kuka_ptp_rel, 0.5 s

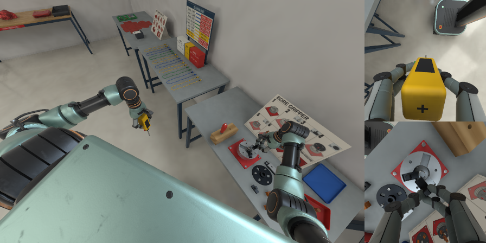R joints 27 7 71 13 -94 -16, 575 -267 138, 7 12 -99, 96 25 10, 0, tips 0 -9 145, 12 12 148, -12 1 144. L joints -11 66 128 64 -96 34, 354 373 279, 0 -1 -100, -100 0 0, 36, tips 0 26 145, 12 -27 147, -12 -27 146. Torso joints 930. Base. Camera 119 32 829, 50 24 -83, 43 -90 0

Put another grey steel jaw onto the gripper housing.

R: PTP_REL {A1 3.94, A2 -0.78, A3 -11.46, A4 -0.06, A5 7.22, A6 -6.78}
L: PTP_REL {A1 0.03, A2 -0.09, A3 -0.03, A4 -0.06, A5 -0.05, A6 -0.05}
L: GRIP(20.6)
